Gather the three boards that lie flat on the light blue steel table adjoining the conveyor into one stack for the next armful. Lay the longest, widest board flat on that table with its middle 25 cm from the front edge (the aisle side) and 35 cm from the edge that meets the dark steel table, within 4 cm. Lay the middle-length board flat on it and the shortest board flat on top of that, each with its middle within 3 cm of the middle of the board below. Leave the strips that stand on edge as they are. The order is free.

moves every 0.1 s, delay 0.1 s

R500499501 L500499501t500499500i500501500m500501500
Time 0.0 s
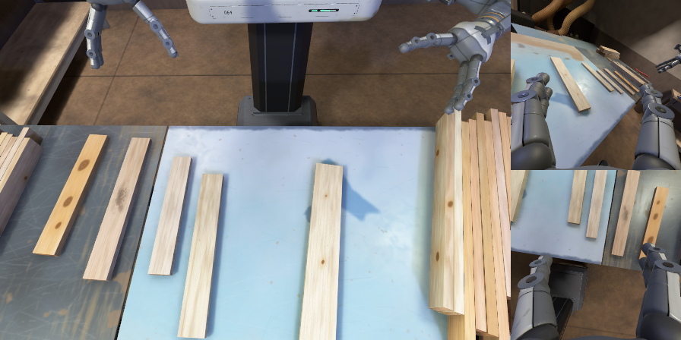C561 R436587366504591459401497483126t500425646i512574647m488574647e443541412 L582596355423512437438461568126t500575645i512426647m488426647e612586412

L497501497500499499500t500491500i500509500m500509500
L491505490501498497500t500488500i500512500m500512500
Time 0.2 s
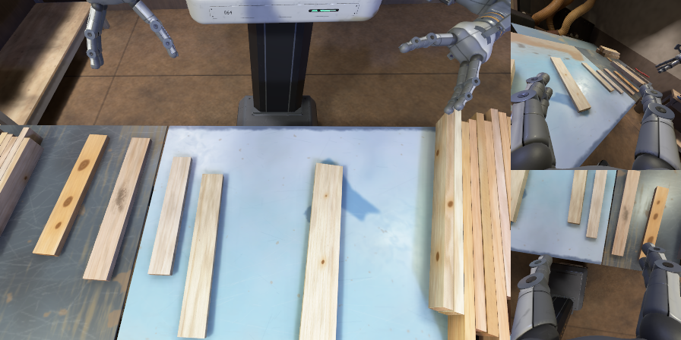C561 R436587366504591460401497483126t500425646i512574647m488574647e443541412 L582596355424513437437461568126t500573646i512429647m488429647e612586412

L483511480502497494500t500489500i500511500m500511500
L477517471503495491500t500492500i500511500m500511500
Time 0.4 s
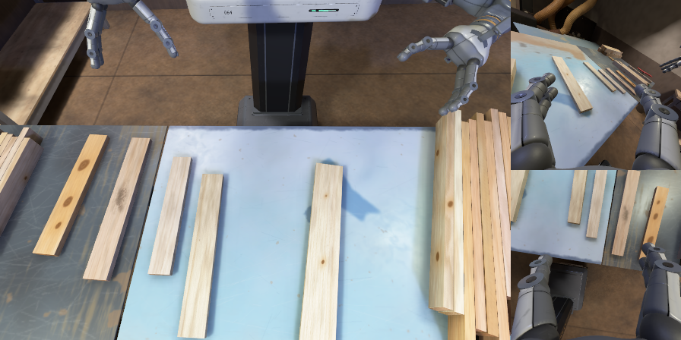C561 R436587366504591460401497483126t500425646i512574647m488574647e443541412 L579598350425517436435463566109t500564646i512438647m488438647e609586410

L472520466504494489500t500493500i500504500m500504500
L469522463504493488500i500504500m500504500
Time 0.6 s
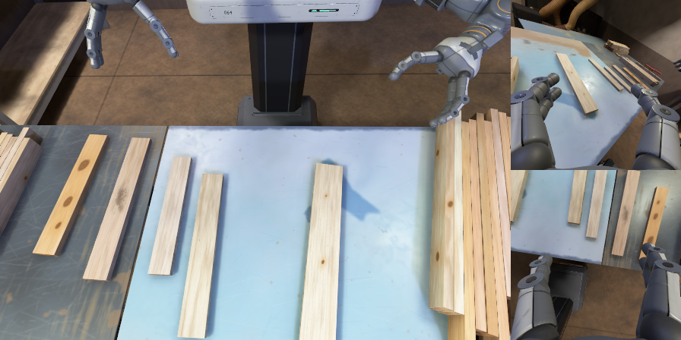C561 R436587366504591460401497483126t500425646i512574647m488574647e443541412 L573603343430524433429466562100t500560646i512442647m488442647e603586405

L468522461504492487500t500502500i500502500m500502500
L468523461504492487500t500494502i500510501m500510501
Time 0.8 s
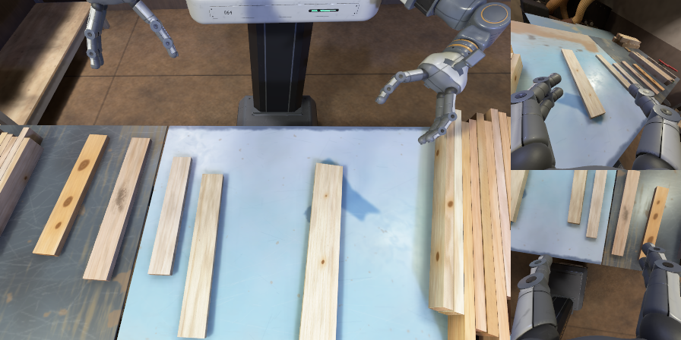C561 R436587366504591460401497483126t500425646i512574647m488574647e443541412 L567608334436532431424471557098t500558646i512443647m488443647e595586399

L469523461504492487500t500499500i500500499m500500499
L469523461504493487500t500491500i500506500m500506500
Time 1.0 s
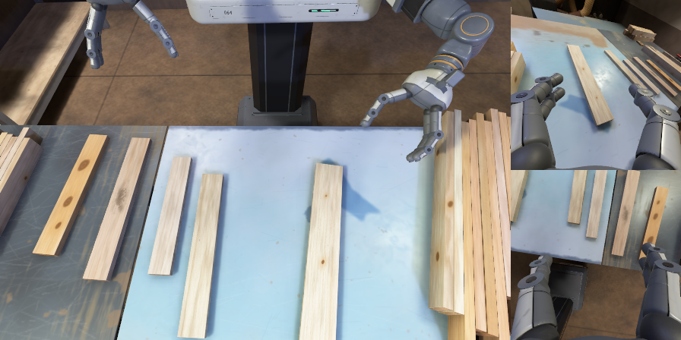C561 R436587366504591460401497483126t500425646i512574647m488574647e443541412 L561614326443540429418476552091t500556647i512448647m488448647e587587393

L468523461504493487500t500501498i500497499m500497499
L468523460504492488500t500502499
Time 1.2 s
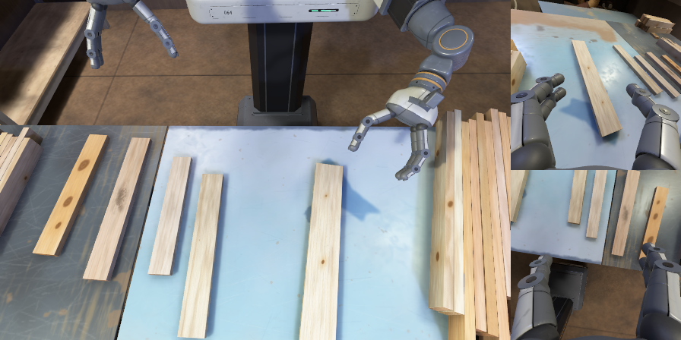C561 R436587366504591460401497483126t500425646i512574647m488574647e443541412 L555619317450547428414482548088t500553646i512448647m488448647e579587386

L468523461503492488500
L468524461503492488500i500498500m500498500
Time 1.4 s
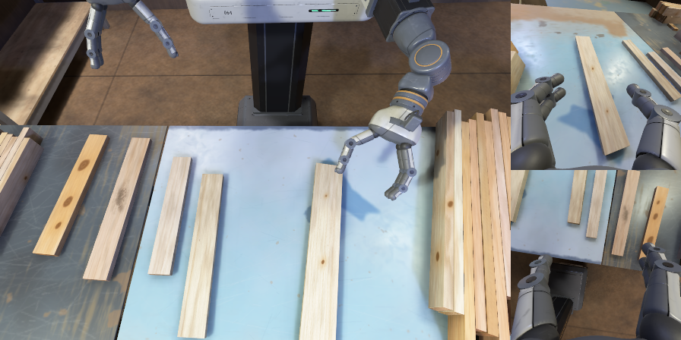C561 R436587366504591460401497483126t500425646i512574647m488574647e443541412 L548624308458553426410488542093t500556646i512446646m488446646e570589378

L469526462504493487500
L470528463504493487500
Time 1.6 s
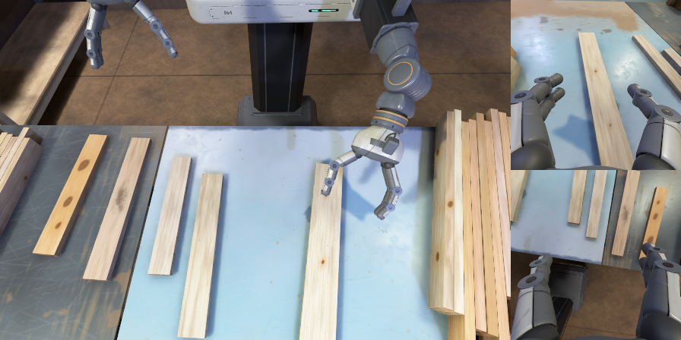C561 R436587366504591460401497483126t500425646i512574647m488574647e443541412 L542630300467559426407495537095t500556646i512445646m488445646e561591370

L473529467504493488500
L477530473503494490500
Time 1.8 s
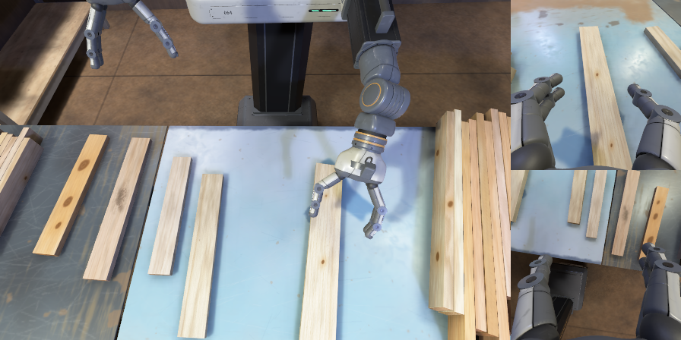C561 R436587366504591460401497483126t500425646i512574647m488574647e443541412 L536636292476564427406502533095t500556646i512445647m488445647e552594362

L484526480502495492500
L490520488502496494500
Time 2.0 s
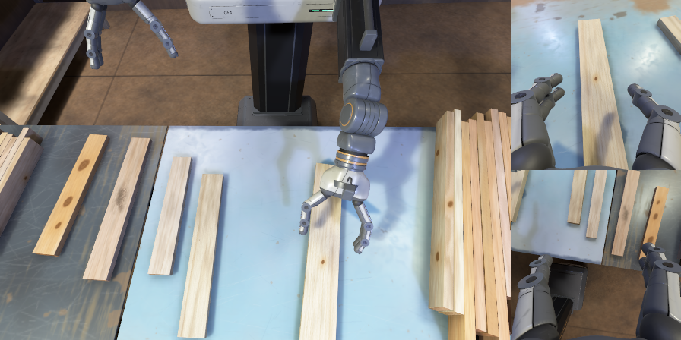C561 R436587366504591460401497483126t500425646i512574647m488574647e443541412 L533643287483566427405507529095t500556646i512445647m488445647e545598357

L495510494
L498504499500499498500
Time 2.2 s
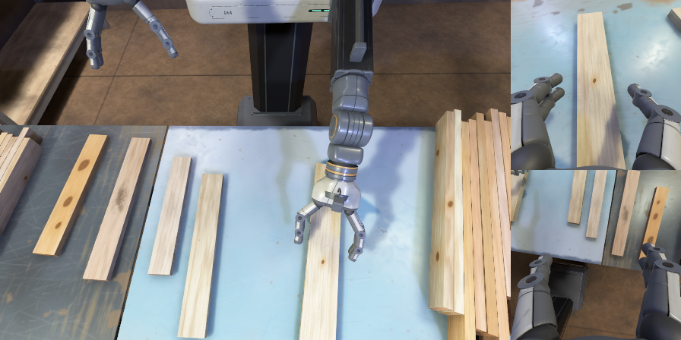C561 R436587366504591460401497483126t500425646i512574647m488574647e443541412 L532646285486568428404510528095t500556646i512445647m488445647e543600355

hold
L500498501500500500500
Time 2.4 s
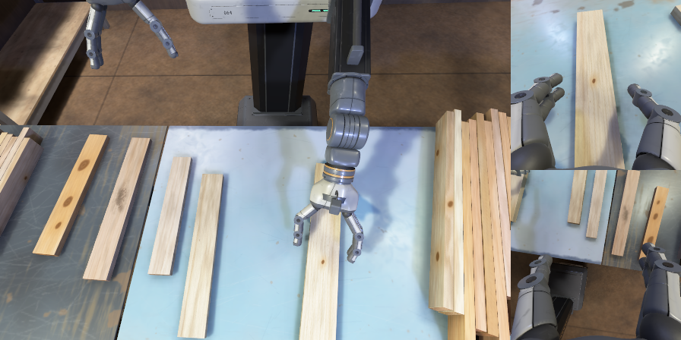C561 R436587366504591460401497483126t500425646i512574647m488574647e443541412 L531646285487568428404511527095t500556646i512445647m488445647e542600355

L501498501
hold
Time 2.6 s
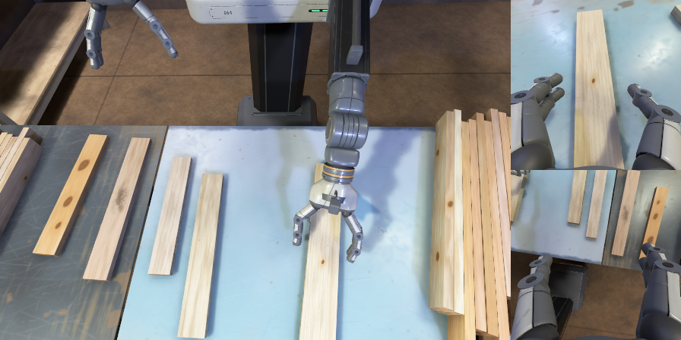C561 R436587366504591460401497483126t500425646i512574647m488574647e443541412 L531646285487568428404510527095t500556646i512445647m488445647e542600355

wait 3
L501498501
L501497502
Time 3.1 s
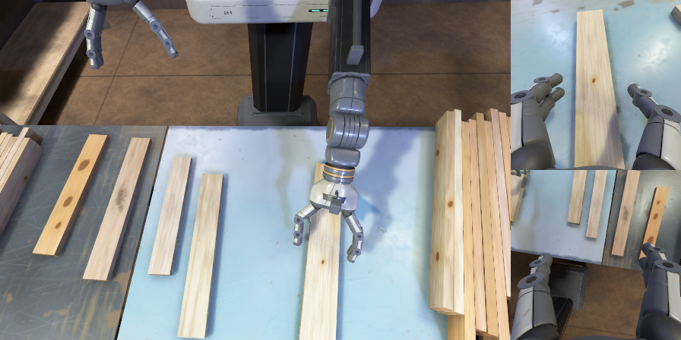C561 R436587366504591460401497483126t500425646i512574647m488574647e443541412 L532646286486568428404510527095t500556646i512445647m488445647e542600355

hold
L500498501
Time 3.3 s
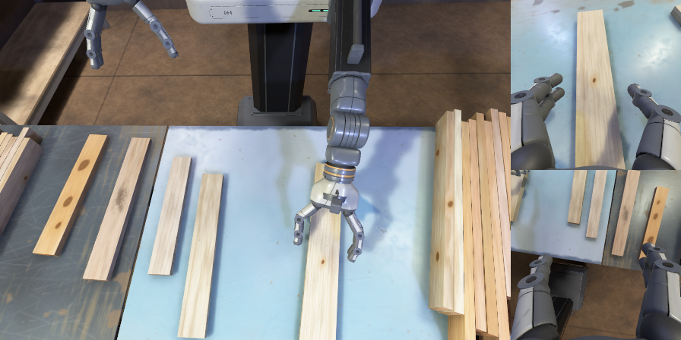C561 R436587366504591460401497483126t500425646i512574647m488574647e443541412 L532645286486568428404510527095t500556646i512445647m488445647e542600355

hold
L500500500t500494500i500505500m500505500
L500506498t500487500i500512500m500512500
L501511496i500512500m500512500
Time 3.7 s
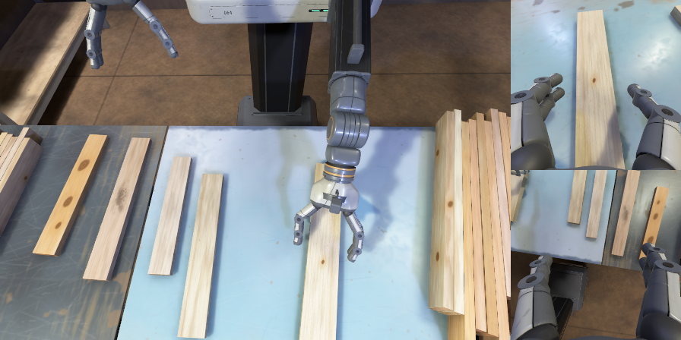C561 R436587366504591460401497483126t500425646i512574647m488574647e443541412 L532646286486568428404510527090t500554646i512447647m488447647e542601354

L501514497501499500500i500512500m500512500
L501513499t500496500i500505500m500505500
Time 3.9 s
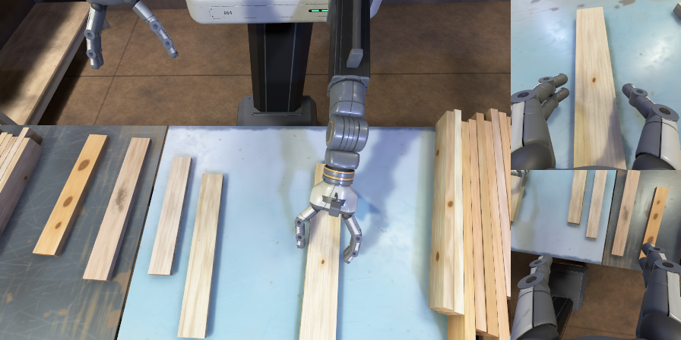C561 R436587366504591460401497483126t500425646i512574647m488574647e443541412 L532649284487568428404510527073t500545646i512455646m488455646e542603353

L500510500t500497500i500505500m500505500
L500506500t500495500i500504500m500501500
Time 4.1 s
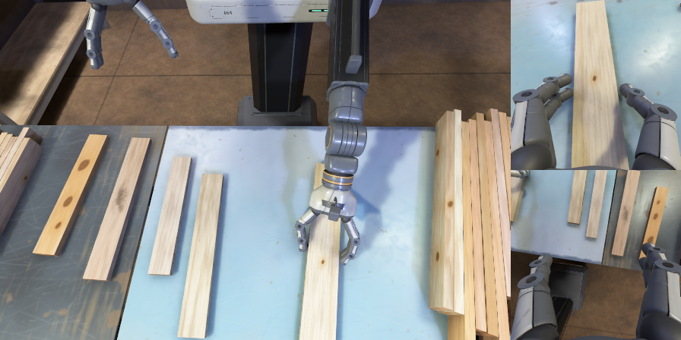C561 R436587366504591460401497483126t500425646i512574647m488574647e443541412 L532652284487568428404510527068t500543646i512459647m488458647e542605353

L500502501t500500499i500506500m500506500
Lt500493499i500510499m500511499
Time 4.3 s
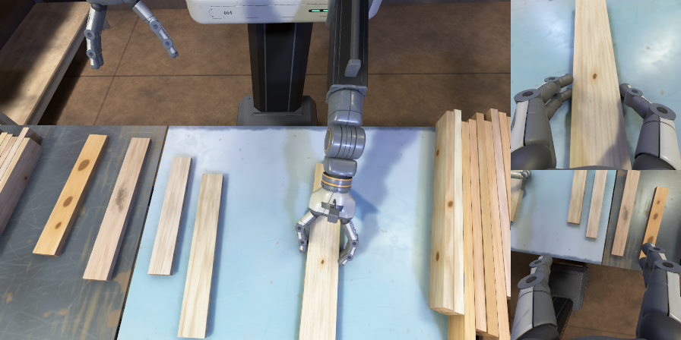C561 R436587366504591460401497483126t500425646i512574647m488574647e443541412 L532653284487568428404510527065t500542646i512461647m488459647e542606353

Lt500486498i500514498m500517498
Lm500515498
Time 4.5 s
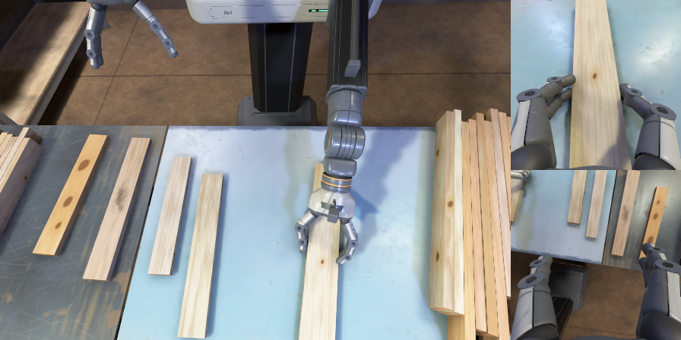C561 R436587366504591460401497483126t500425646i512574647m488574647e443541412 L532653284487568428404510527062t500542645i512465646m488461646e542606353

Li500512498m500515498
L500497500t500489499i500510499m500512499
L500491500t500491499i500508499m500510499
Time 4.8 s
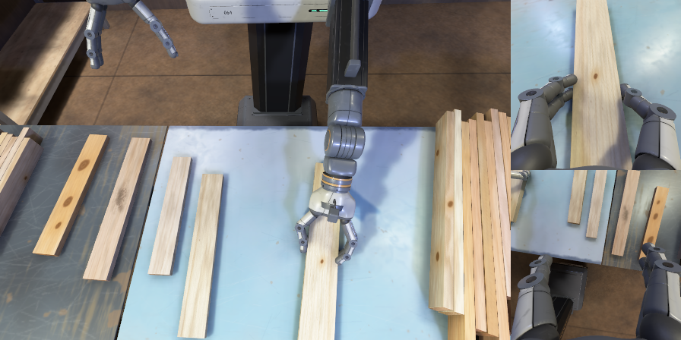C561 R436587366504591460401497483126t500425646i512574647m488574647e443541412 L532653284487568428404510527061t500542645i512466646m488462647e542606353

L500484500t500493499i500506499m500509499
L500479501t500494499i500505499m500508499
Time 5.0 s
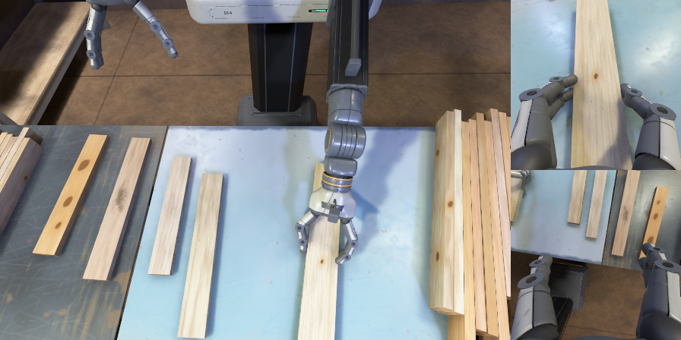C561 R436587366504591460401497483126t500425646i512574647m488574647e443541412 L532650284487568428404510527061t500542645i512466647m488462647e542604353

L500480502t500494500m500507500
L500486501t500494500i500504500
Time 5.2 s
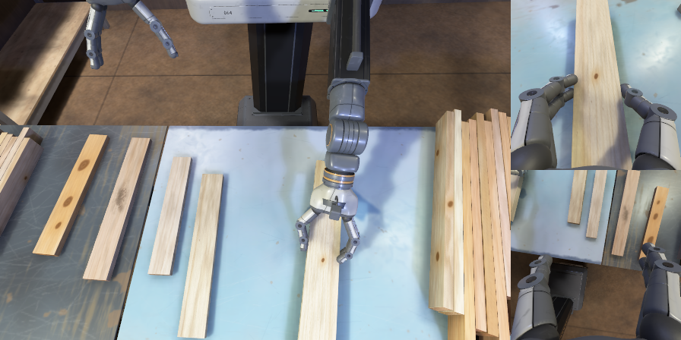C561 R436587366504591460401497483126t500425646i512574647m488574647e443541412 L532647284487569428404510527061t500543645i512466646m488463647e542600353

Li500503500
Lm500506499
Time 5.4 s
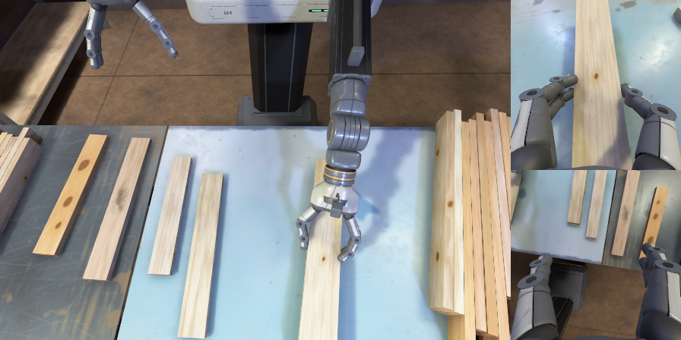C561 R436587366504591460401497483126t500425646i512574647m488574647e443541412 L532645284487568428404510527062t500543645i512466647m488463647e542599353

hold
L500498503
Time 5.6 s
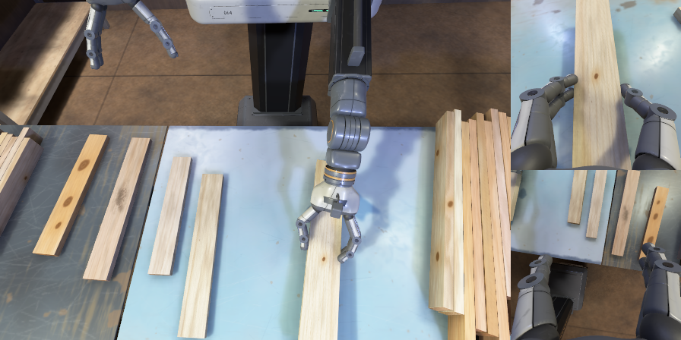C561 R436587366504591460401497483126t500425646i512574647m488574647e443541412 L532646284487568428404510527061t500543645i512466647m488463647e542600353

L497498508
L492497516500498500500
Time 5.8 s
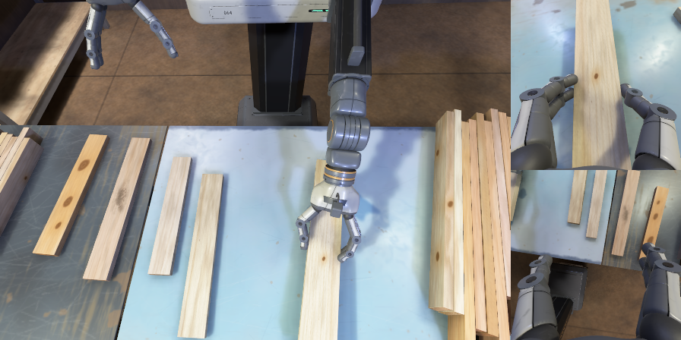C561 R436587366504591460401497483126t500425646i512574647m488574647e443541412 L531646285487568428404510527062t500543645i512466647m488462647e542599354

L486497526500496500500
L481497534500494500500
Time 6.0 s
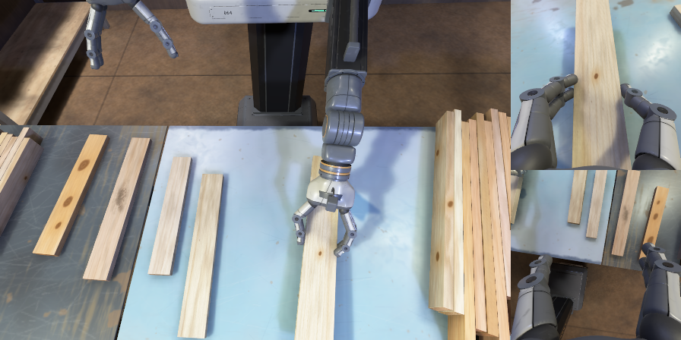C561 R436587366504591460401497483126t500425646i512574647m488574647e443541412 L529645290489569428403510524061t500543645i512466647m488462647e538599359

L477497540500494500500
L476498542499493500500
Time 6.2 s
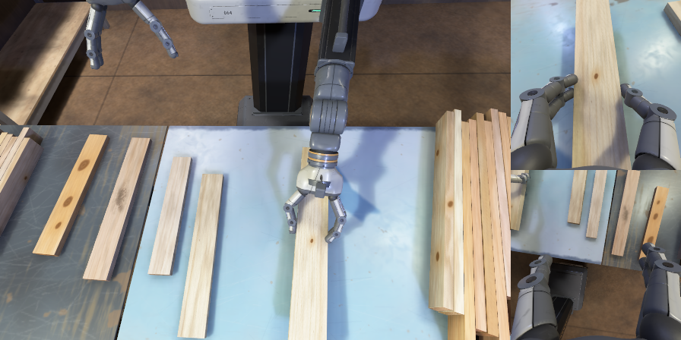C561 R436587366504591460401497483126t500425646i512574647m488574647e443541412 L524645298492569428402510519061t500543645i512466647m488462647e533599367

L477501541499494500500
L480504536500495500500
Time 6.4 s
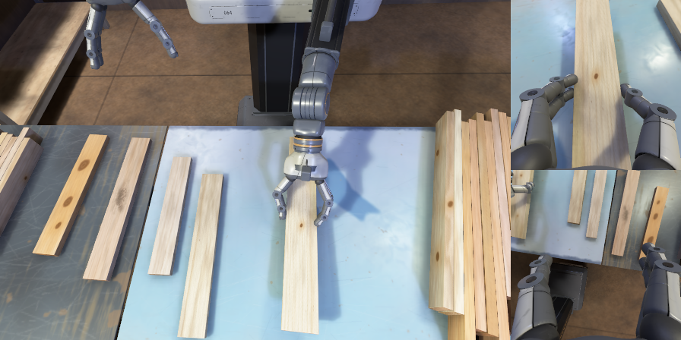C561 R436587366504591460401497483126t500425646i512574647m488574647e443541412 L518646306496568427402510515061t500543645i512466647m488462647e527599375

L487510525
L493515514
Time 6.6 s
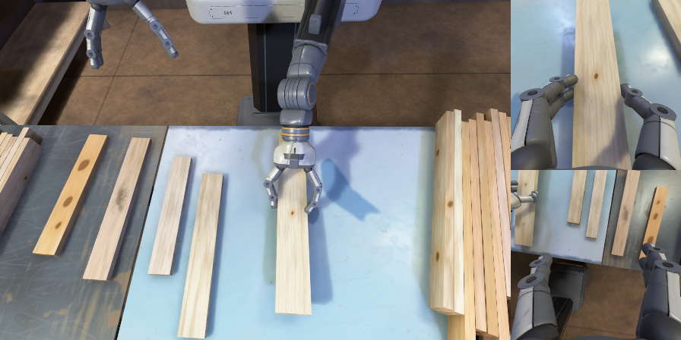C561 R436587366504591460401497483126t500425646i512574647m488574647e443541412 L515648312498568427401510512061t500543645i512466647m488462647e524601380

L497515506
L499511503
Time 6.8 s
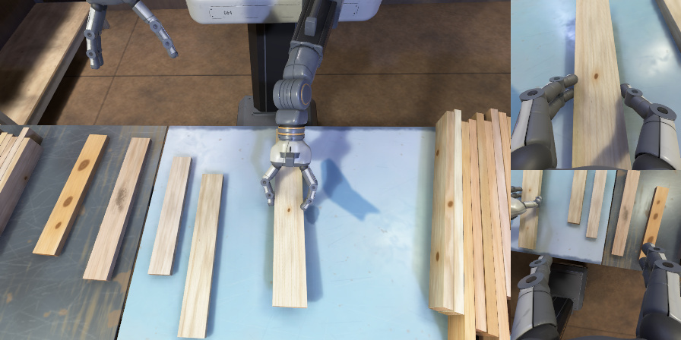C561 R436587366504591460401497483126t500425646i512574647m488574647e443541412 L514651313498568427401510512061t500543645i512466647m488462647e523604381

hold
hold
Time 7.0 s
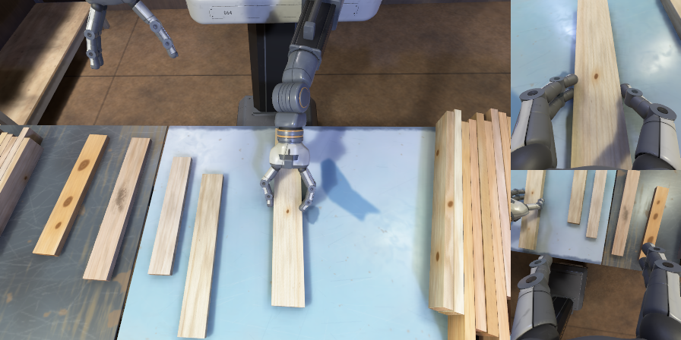C561 R436587366504591460401497483126t500425646i512574647m488574647e443541412 L514653313498568427401510513061t500543645i512466647m488463647e523605381

Lt500495500
L500498500500499501500t500498500i500501500m500503500
R501500499t500504500i500496500m500496500 Lt500501500i500499500m500499500
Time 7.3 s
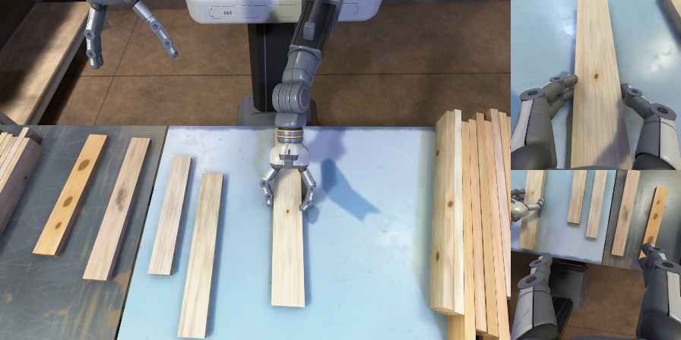C561 R436587366504591460401497483126t500425646i512574647m488574647e443541412 L514653313498568427401510512062t500543646i512466647m488463647e523605381

R503504493499500500500t500512500i500488500m500488500 L500498501500500500500t500501500i500498500m500498500
R506509485497500500500 Lt500503500i500496500m500497500
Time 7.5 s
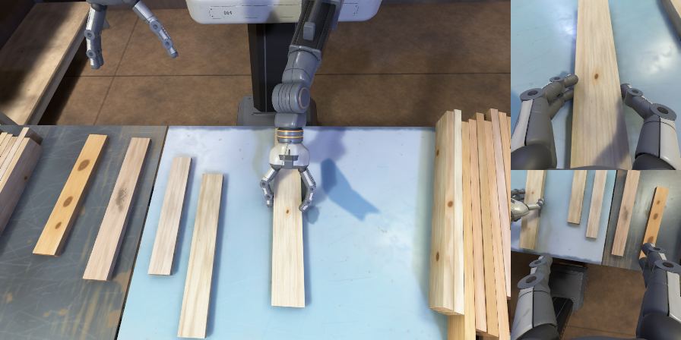C561 R436587366504591459401497483126t500428646i512571647m488571647e443542411 L514653313498568427401509512063t500544646i512466647m488461647e523605381

R510517474496501501500t500510499i500490499m500490499 L501498501t500504500i500495500m500496500
R513524465495501501500t500507499i500490499m500490499 L501495500t500508500i500486500m500491500
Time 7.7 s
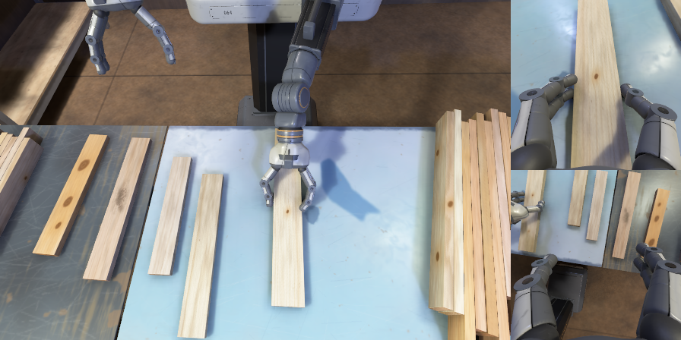C561 R438590362504590457401497483109t500436646i512562647m488562647e445545408 L514653313498568427401510512066t500545646i512464647m488460647e523605381

R516528459494501501500t500506500i500489500m500489500 L501489500t500513500i500481500m500485500
R517529457493501500500t500506500i500495500m500495500 L501481501t500509500
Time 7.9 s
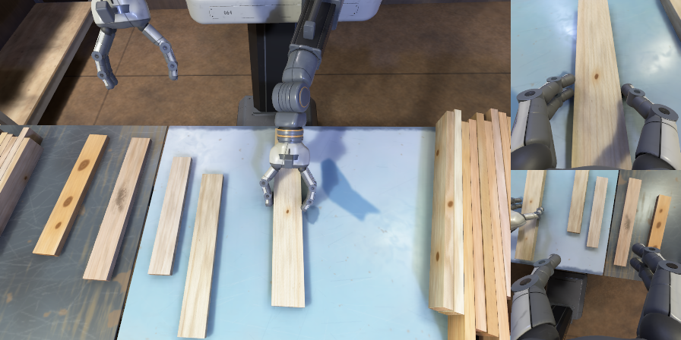C561 R441596353503589454401495484098t500441645i512556646m488556646e448550402 L514652313498568427401510512077t500550646i512457647m488455647e523603381

R517529456493501501500t500506500i500494500m500494500 L505469502m500492499
R516530456493501501500t500505500i500499500m500499500 L512461503
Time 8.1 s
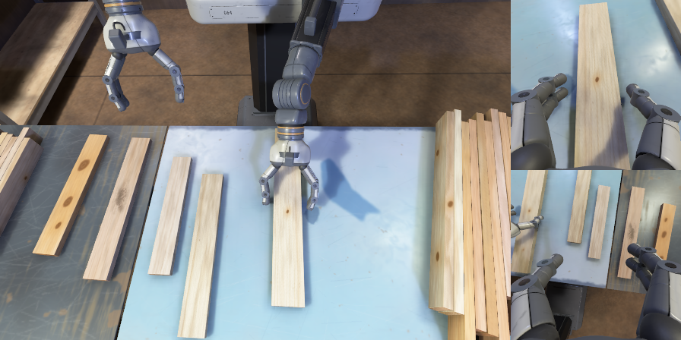C561 R444602344503587450401495485091t500444646i512553647m488553647e451556396 L514647313498568427401510512093t500557646i512447647m488446647e524598382

R516530456492501501500t500502501i500493500m500493500 L525464505
R516529456492501500500t500499500i500498500m500498500 L538472508
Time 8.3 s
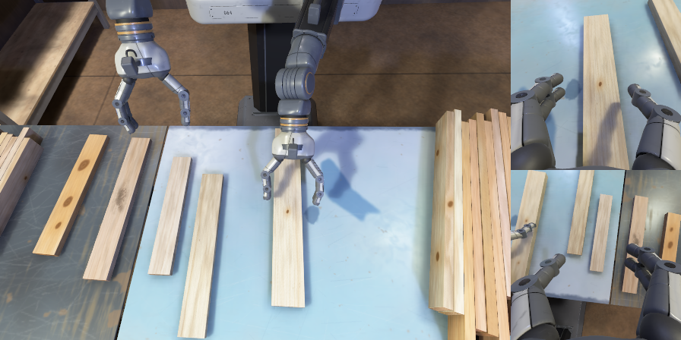C561 R448609335502584446401493486087t500447645i512551646m488551646e453563390 L517639314498568427401510512095t500557646i512445647m488445647e528592383

R517529456493501501500t500503500 L547480510
R517530456493501501500t500509500i500494500m500494500 L550484511
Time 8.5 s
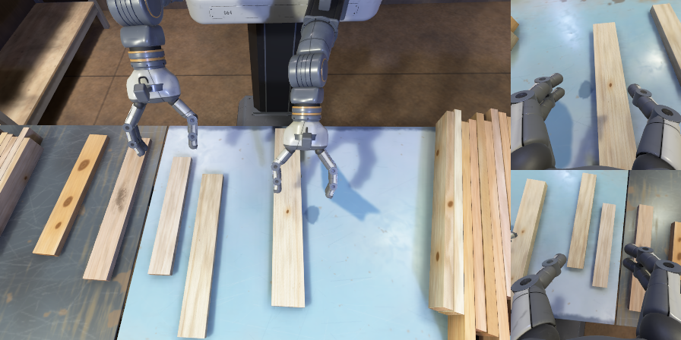C561 R451615325501581442401492487084t500446646i512548646m488548646e456569383 L526634316498568427401510512095t500557646i512445647m488445646e536588386

R516530456492501501500t500503500i500501500m500501500 L550486511
R515531457492501501500 L550487511
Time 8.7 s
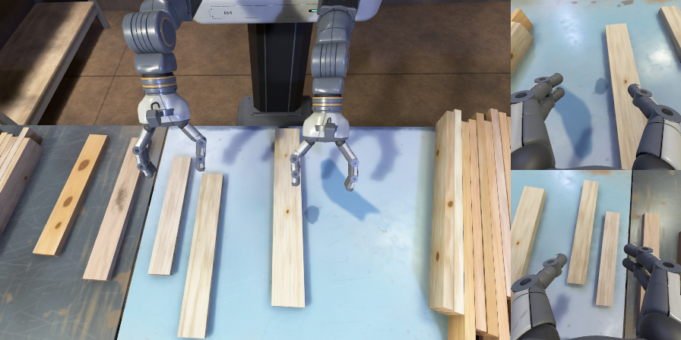C561 R455622316500579438401491488077t500452646i512546646m488546646e459576377 L537631318497568427401510512095t500557646i512445647m488445646e544586389

R515533458493501501500 L550487510
R514534460493502500500 L550487510
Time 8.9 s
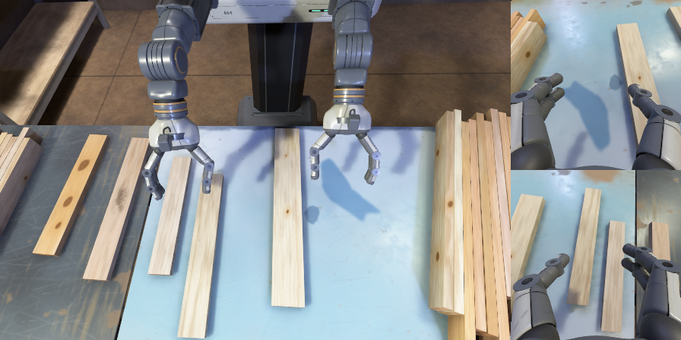C561 R458629307499575434401490490080t500451646i512548647m488548647e463583370 L547629321497568427401510512095t500557646i512445647m488445646e553584391

R513534465493501500500 L545488510
R510532472494501501500 L538489509
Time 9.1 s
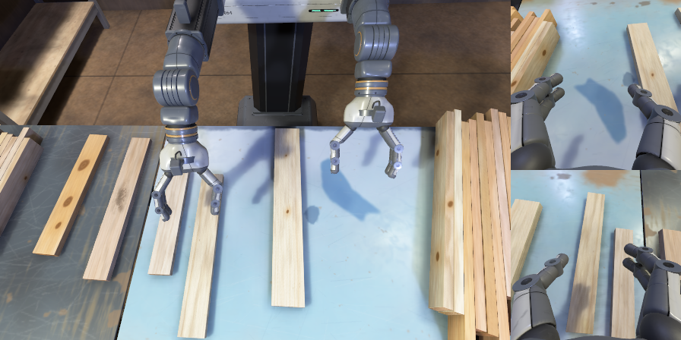C561 R461636298498572431401489491081t500450646i512549647m488549647e465591364 L558626323497568427401510512095t500557646i512445647m488445646e560582394

R507525481496501501500 L528492506
R504516488497501500500 L519495504
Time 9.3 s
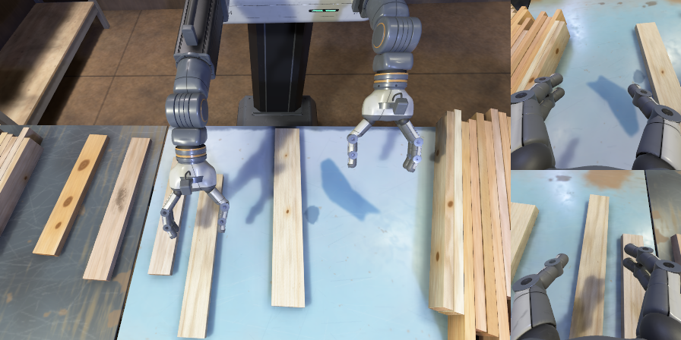C561 R464643293497570428401488492081t500450646i512549647m488549647e467597360 L565624325497568427401510512095t500557646i512445647m488445646e565581395

R502508495 L510497503
hold
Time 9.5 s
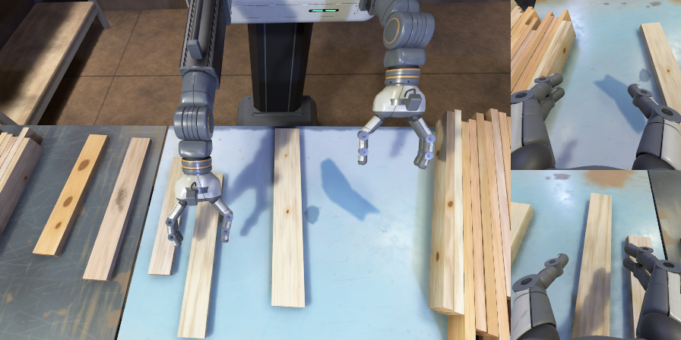C561 R464646290497568427401488493081t500450646i512549647m488549647e468599359 L568624326498568427401510512095t500557646i512445647m488445646e567581396

L500498501
hold
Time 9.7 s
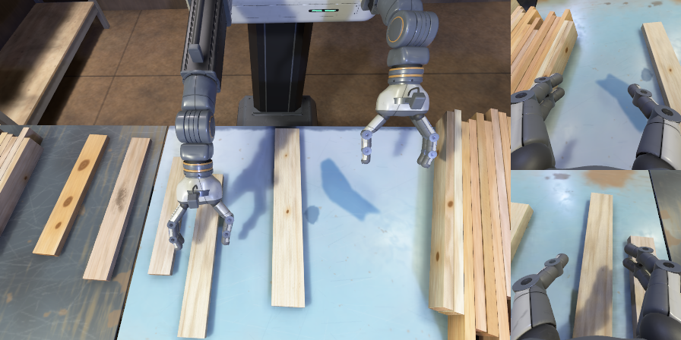C561 R464647290497568427401488493081t500450646i512549647m488549647e468600359 L569623326498568427401510512095t500557646i512445647m488445646e567581396

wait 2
R500497501
L499499501
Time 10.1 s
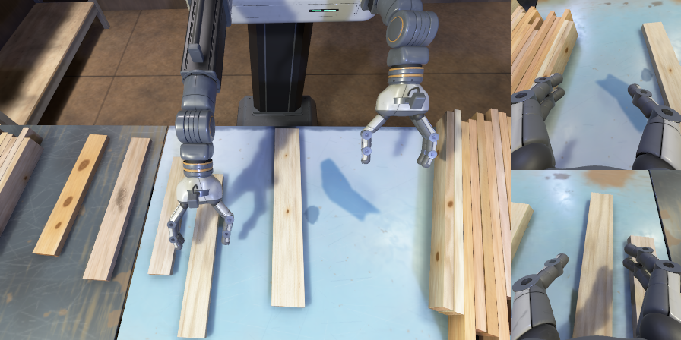C561 R464646290497568427401488493081t500450646i512549647m488549647e468599359 L569623326498568427401510512095t500557646i512445647m488445646e567581396

hold
R500498501
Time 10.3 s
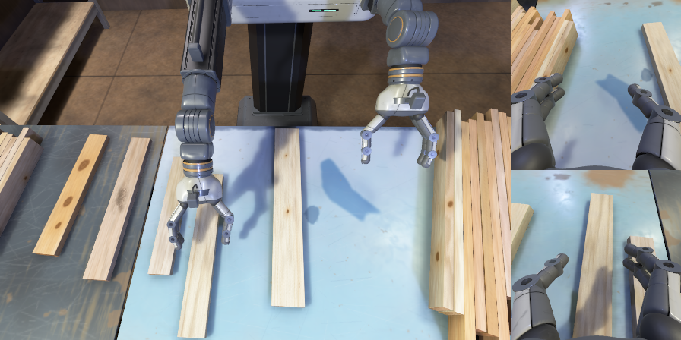C561 R464646290497568427401488493081t500450646i512549647m488549647e468599359 L568624326498568427401510512095t500557646i512445647m488445646e567581396

hold
hold
R498505500t500508500i500491500m500491500
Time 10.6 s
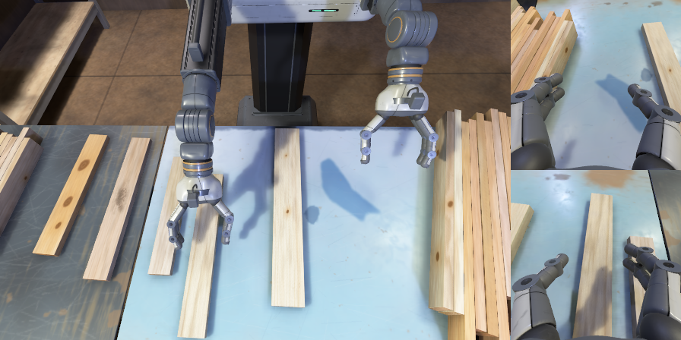C561 R464646290497568427401488493081t500450646i512549647m488549647e468599359 L568624326498568427401510512095t500557646i512445647m488445646e567581396

R497512499500499500500t500511500i500488500m500488500
R497515499i500488500m500488500
